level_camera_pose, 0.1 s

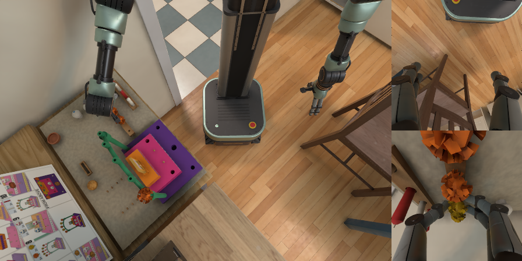R -422 764 367, -37 83 41, -74 0 -67, 27, tips 0 -22 146, 12 22 147, -12 23 147. L 503 967 457, 12 99 4, 1 -4 100, 126, tips 0 75 145, 12 -74 147, -12 -74 147. Base. Camera 1592, -6 95 30, 100 7 0
R395691342463583541426500433027t500500500i500500500m500500500 L626742364512599504501496600126t500500500i500500500m500500500 B500500500

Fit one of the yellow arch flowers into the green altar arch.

R395688341463583541426500433012t500508497i500496498m500494499
